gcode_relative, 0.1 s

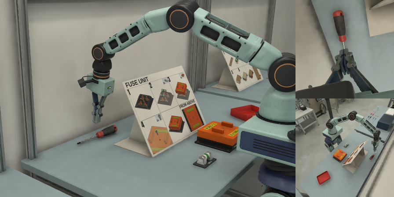R 705 129 99, 19 -4 -98, -98 1 -19, 0. Base. Camera -295 1164 610, 56 -78 -29, -81 -59 2

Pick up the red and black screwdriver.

G91 G1 X0.2 Y-9.4 Z-2.4 A0.2 B0.7 C-0.9 S40.0
